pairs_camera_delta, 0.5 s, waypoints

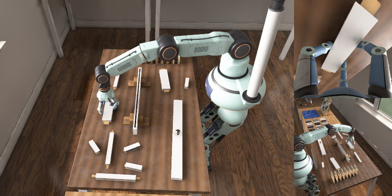R -226 55 1439, -1 70 72, -100 -3 2, 66, tips 0 -37 147, 36 23 147, -36 24 147. Base. Camera 1097, 0 -69 -72

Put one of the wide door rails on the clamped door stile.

position x=+0 y=-12 z=-13 rotation rx=+0.0 ry=+0.0 rz=+0.4 grip=-16 thumb thumb_x=+0 thumb_y=+19 thumb_z=-5 index index_x=-7 index_y=-14 index_z=-2 middle middle_x=+8 middle_y=-16 middle_z=-2 | base forward=+0 left=+0 turn_left=+0.0
